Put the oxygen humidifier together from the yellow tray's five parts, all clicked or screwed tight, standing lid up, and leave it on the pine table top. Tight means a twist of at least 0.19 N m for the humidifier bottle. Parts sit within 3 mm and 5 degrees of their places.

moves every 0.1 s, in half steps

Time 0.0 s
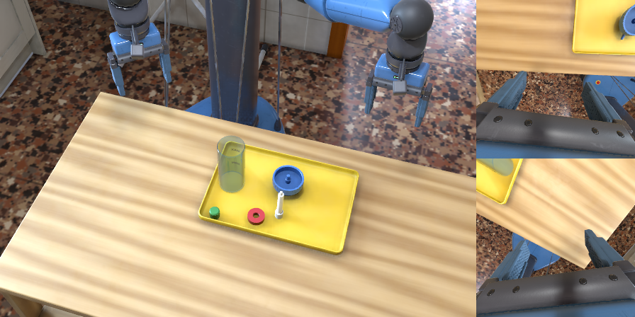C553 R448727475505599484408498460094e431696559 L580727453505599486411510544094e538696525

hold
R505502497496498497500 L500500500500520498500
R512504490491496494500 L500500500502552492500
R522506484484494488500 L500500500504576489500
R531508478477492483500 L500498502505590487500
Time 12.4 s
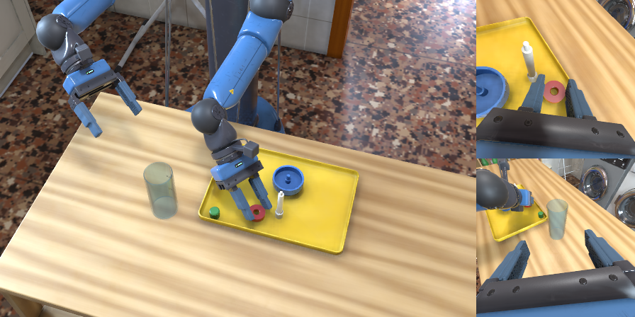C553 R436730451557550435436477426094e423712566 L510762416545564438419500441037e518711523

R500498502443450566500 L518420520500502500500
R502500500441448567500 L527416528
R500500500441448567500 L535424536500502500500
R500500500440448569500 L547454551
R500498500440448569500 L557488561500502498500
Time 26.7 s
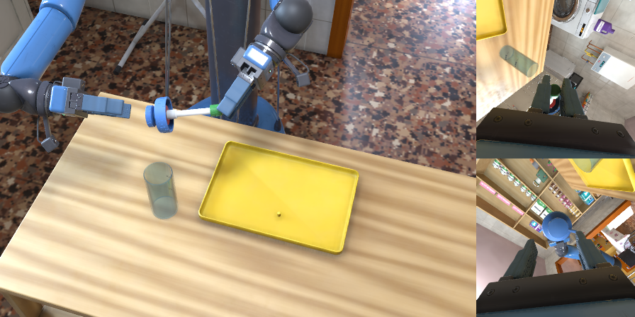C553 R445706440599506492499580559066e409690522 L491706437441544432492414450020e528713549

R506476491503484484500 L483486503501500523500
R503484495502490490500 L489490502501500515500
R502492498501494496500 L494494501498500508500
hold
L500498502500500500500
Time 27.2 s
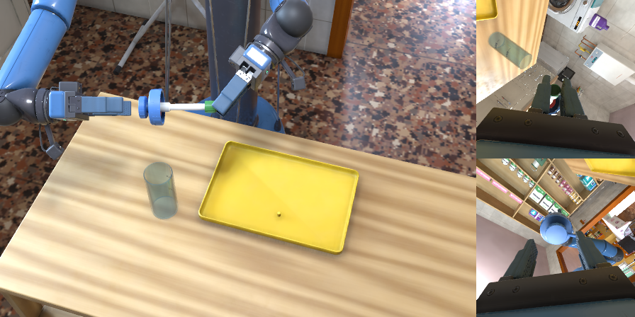C553 R446703439600500499500580560066e408681513 L489704437438539432500413450020e528713550

hold
hold
R512500501
R526502501
R531502500
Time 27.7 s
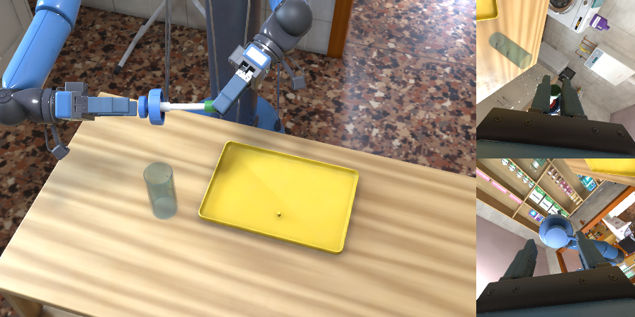C553 R450704439600500499500580560066e409682514 L489704437438539432500413450020e528713550

R529502500500500498500
R524500501
R518500500500500500460
R510498500500500500460
R506498501500500500460
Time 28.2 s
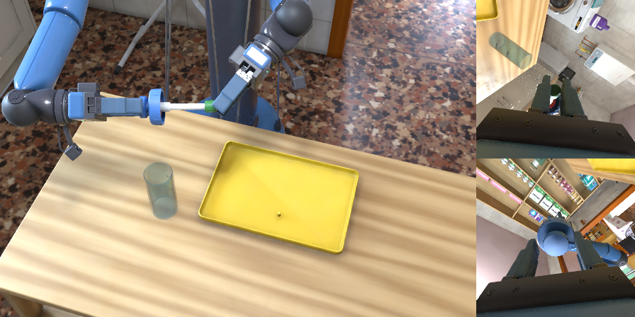C553 R455704439600500499501580561053e412684515 L489704437438539432500413450020e528713550

R502500500500500500460
R500500500500500500460
R500500500500500500490
R500500502500500500490
R500498502500502500490
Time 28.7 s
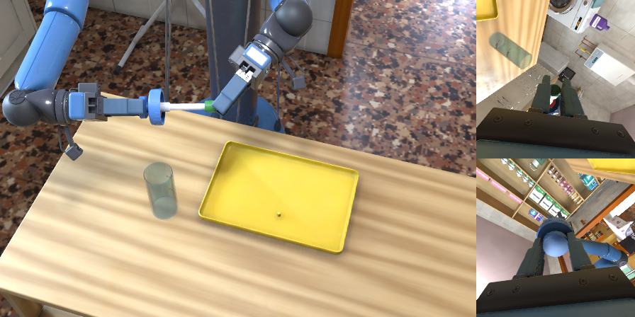C553 R455704439600499499501579561040e412684515 L489704437438539432500413450020e528713550

hold
R500500500500500500500
hold
hold
hold
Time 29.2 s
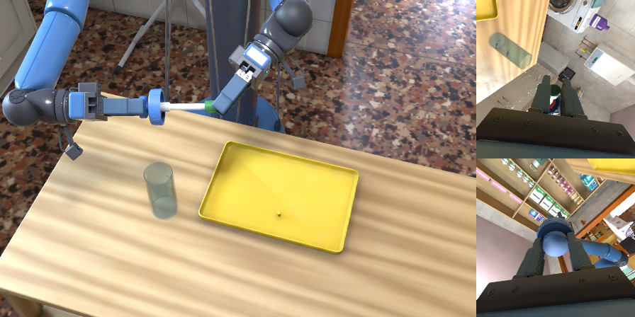C553 R455704439600499499501580561040e412684515 L489704437438539432500413450020e528713550

L500500502500500500530
hold
hold
hold
hold
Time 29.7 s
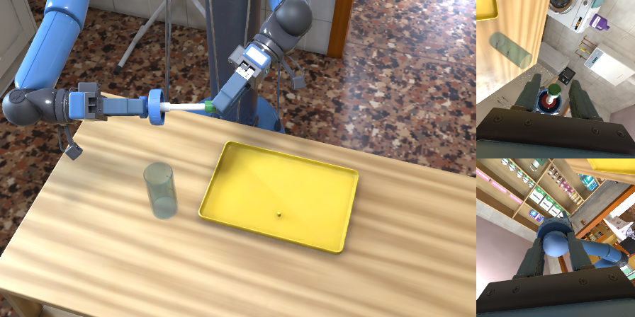C553 R455704439600500499501580561040e412684515 L489704437438539432500413450050e528713550

hold
L512498502
L533494509
L544498513497500495540
L538512514491500484540
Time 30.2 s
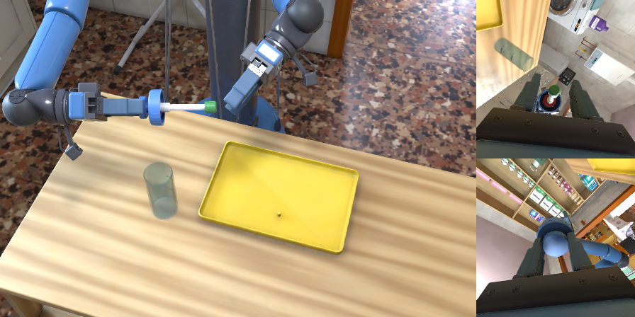C553 R455704439600500499501579561040e412684515 L495704439438539432498413451050e527713552

R498498500497500504500 L518522510485502472540
R490496498494500509500 L493530505482502468534
R481494494492500517500 L477536501482502468500
R475494491489498524500 L471536500482502470500
R471490490486498530500 L472534498482500470500
